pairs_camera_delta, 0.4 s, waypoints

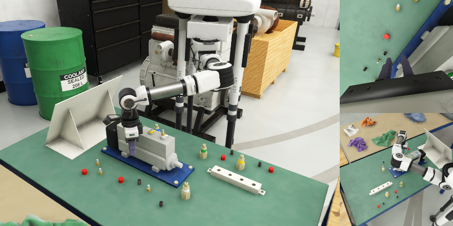R -149 144 1132, -1 87 49, -22 -48 85, 26. Base. Camera 809, 1 -87 -48

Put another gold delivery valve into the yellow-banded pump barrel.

position x=-21 y=+71 z=+31 rotation rx=-0.3 ry=-7.1 rz=-3.8
